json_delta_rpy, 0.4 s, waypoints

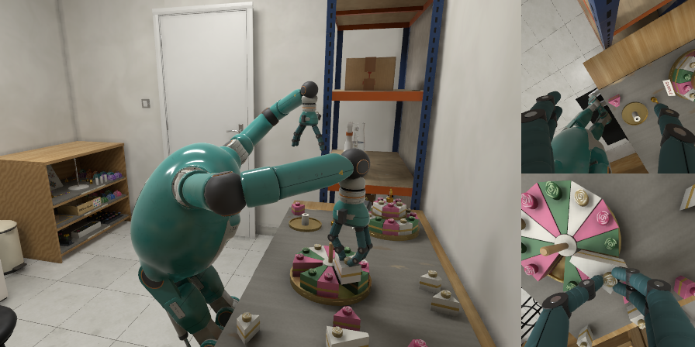R 524 -375 135, 0 -1 -100, 82 -57 1, 11, tips 0 -15 145, 12 13 146, -12 14 146. L 394 316 295, 0 1 -100, 80 -60 0, 126, tips 0 75 145, 12 -74 147, -12 -74 147. Base. Camera 446 -1154 541, -17 95 -25, 98 17 -1

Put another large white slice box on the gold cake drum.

{"right": {"position": {"x": -1.9, "y": 3.4, "z": -34.8}, "rotation": {"roll": -0.7, "pitch": 0.6, "yaw": 1.0}, "grip": 0.00, "thumb": {"thumb_x": 0.0, "thumb_y": 6.9, "thumb_z": -2.4}, "index": {"index_x": 0.0, "index_y": -4.3, "index_z": -1.7}, "middle": {"middle_x": 0.0, "middle_y": -6.6, "middle_z": -2.2}}, "left": {"position": {"x": 0.4, "y": -0.1, "z": -0.1}}, "base": {"forward": 0.0, "left": -0.1, "turn_left": 0.0}}
